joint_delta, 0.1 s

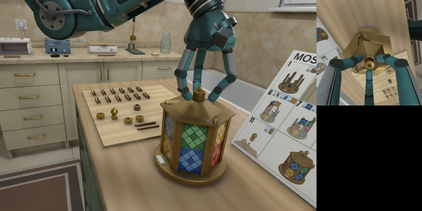R joints 52 29 92 -16 -84 -159, 367 -409 180, -1 1 -100, -24 97 1, 41, tips 0 -28 152, 25 15 153, -25 14 153. Torso joints 812. Base. Camera -7 -637 324, 68 63 -39, 70 -71 7

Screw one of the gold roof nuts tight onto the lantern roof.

R499518537503448482501t500500500i500500500m500500500 B500500500
